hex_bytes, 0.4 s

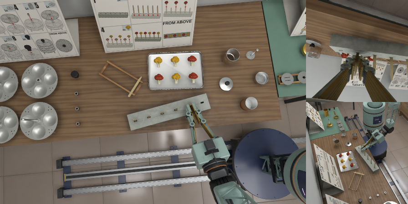R 164 909 89, -24 42 87, -96 0 -27, 9. Base. Camera 1807, 0 99 13, 100 0 0

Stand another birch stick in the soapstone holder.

800800800800800800E40800800800
